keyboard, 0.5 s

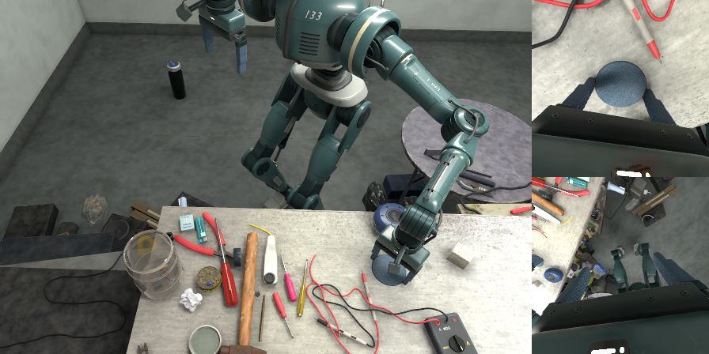R -95 522 805, 0 100 0, -69 0 73, 110. L 324 887 436, -1 100 -1, -70 -1 71, 85. Camera 1699, 1 77 64, 100 -1 0

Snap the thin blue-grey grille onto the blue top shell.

L> d1 r60 w15 x5
